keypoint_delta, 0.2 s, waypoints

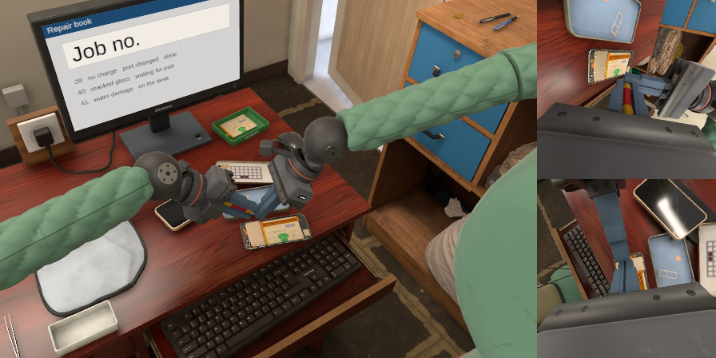R 14 747 644, -57 81 -16, -26 1 97, 1. L -12 733 636, 77 61 18, 59 -80 15, 13. Base. Camera 824, 3 71 70, 100 -4 0

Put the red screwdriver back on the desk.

R500500500499500505501500496 L500500500513482503487517496 B500500500
